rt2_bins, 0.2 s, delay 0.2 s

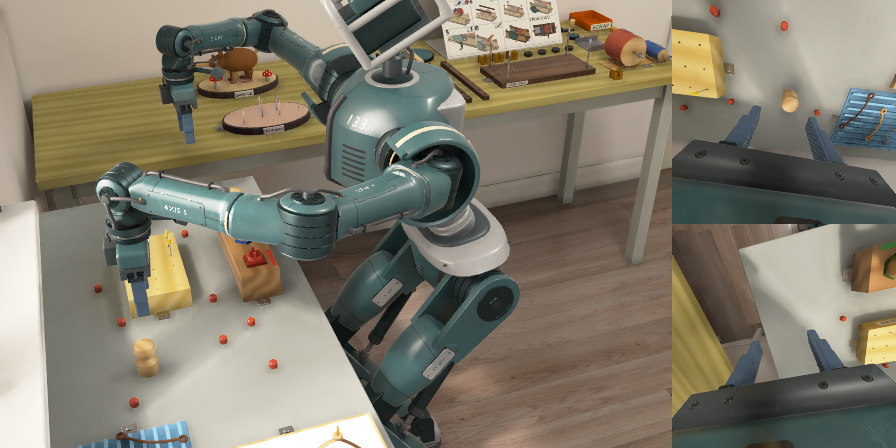R 375 -358 175, 0 1 -100, 0 100 1, 64. L 552 190 150, 0 -1 -100, 12 99 -1, 64. Base. Camera 588 1346 970, -26 -81 -53, -95 33 -2

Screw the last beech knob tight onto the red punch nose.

0 128 128 128 128 128 128 108 128 129 113 128 128 128 108 128 128 128
